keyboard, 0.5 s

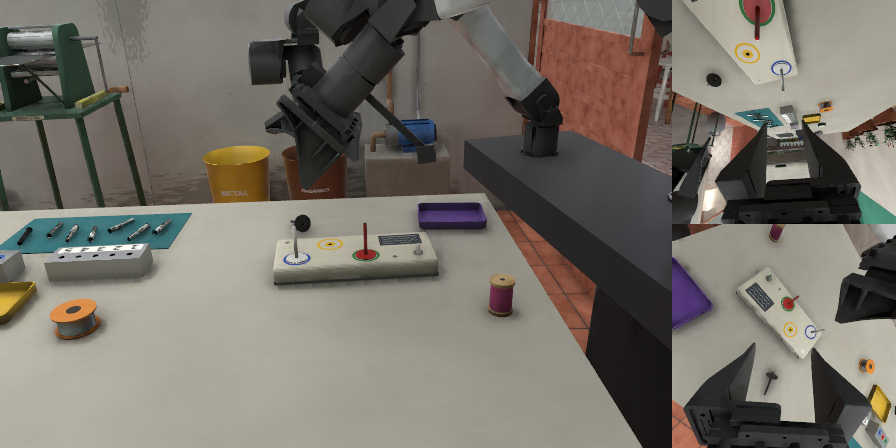R -10 243 844, 10 78 -61, -71 -38 -60, 75. L -43 238 711, -68 72 10, -16 -1 -99, 47. Camera 388, -2 40 92, 100 5 0

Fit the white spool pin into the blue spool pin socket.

L> d4 r7 s1 z28
